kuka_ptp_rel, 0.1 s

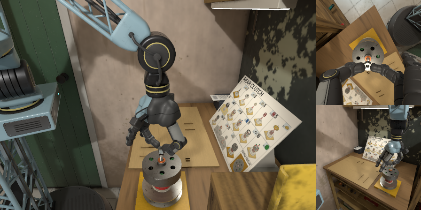R joints 81 33 47 111 -31 49 -139, 486 -425 205, 1 0 -100, -50 86 -1, 11, tips 0 -20 158, 30 100 175, 0 14 160, -30 96 176. Torso joints 531. Camera 329 -831 570, 31 83 -46, 93 -37 -4

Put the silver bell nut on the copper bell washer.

PTP_REL {A1 -0.12, A2 0.14, A3 -0.14, A4 0.03, A5 -0.13, A6 -0.14, A7 0.10}
GRIP(0.0)
